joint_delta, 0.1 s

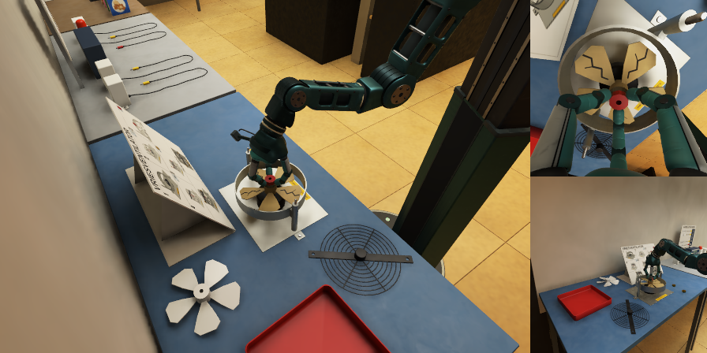R joints -15 18 87 12 -67 162, 526 138 104, -1 0 -100, -85 -52 0, 27, tips 0 -22 152, 19 11 153, -19 11 152. Torso joints 841. Base. Camera 546 717 717, -1 -69 -72, -100 5 -4

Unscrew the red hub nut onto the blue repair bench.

R504501498521494459496t500501500i497498499m504498500 B500500500
